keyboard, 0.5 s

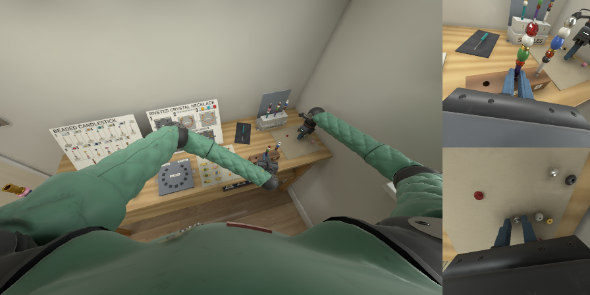R 552 819 643, -1 100 0, 83 1 56, 23. L 268 775 465, 17 33 93, 98 0 -17, 10. Base. Camera 846, 0 83 56, 100 0 0

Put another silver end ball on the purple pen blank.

R> f7 x13 L> x9
